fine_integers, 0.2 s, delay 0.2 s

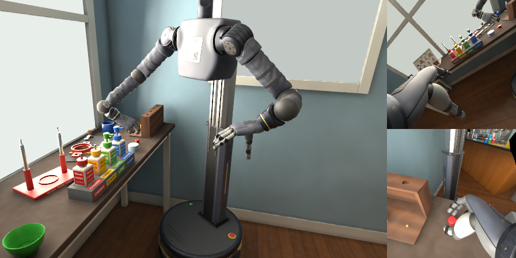R 275 -330 856, -42 -28 -86, -56 83 1, 34, tips 15 23 124, 24 71 125, 6 72 125, -10 40 66, -21 39 60. L 290 431 1015, 18 -19 -97, -65 72 -26, 96, tips 15 12 123, 21 -106 124, 4 -106 125, -13 -107 122, -28 -104 102. Base. Camera 904 925 1362, -62 -71 -33, -76 65 4
27464,-32968,85614,7715,-25092,2017,3364,1506,2276,12439,2363,7112,12532,608,7169,12502,-957,4001,6608,-2144,3903,5990,29024,43072,101513,-10861,28204,-3756,9600,1504,1200,12308,2111,-10567,12423,398,-10620,12530,-1254,-10690,12154,-2815,-10437,10222,0,0,0

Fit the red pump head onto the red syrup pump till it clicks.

27318,-32500,85728,14740,-23284,3136,3407,1518,2234,12445,2360,7101,12539,609,7113,12473,-961,3964,6615,-2126,3936,5992,29036,43087,101499,-10862,28204,-3760,9600,1502,1197,12309,2112,-10565,12424,398,-10618,12530,-1257,-10691,12154,-2816,-10435,10223,1,-1,3
